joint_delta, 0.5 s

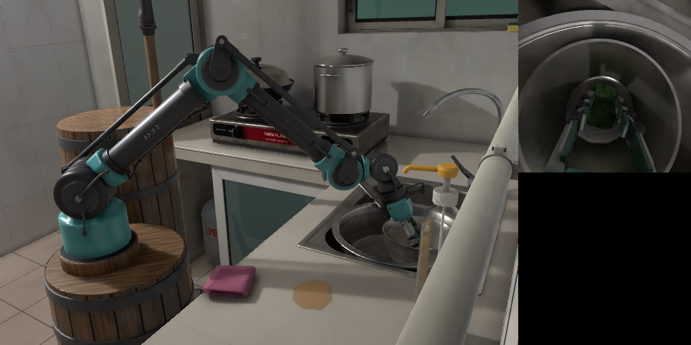R joints -81 53 133 -10 65 -157, 378 799 115, 22 40 -89, 87 -49 0, 40. Camera 1302 183 744, -92 18 -35, 21 98 -5

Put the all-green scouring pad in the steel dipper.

R500502502500501500527
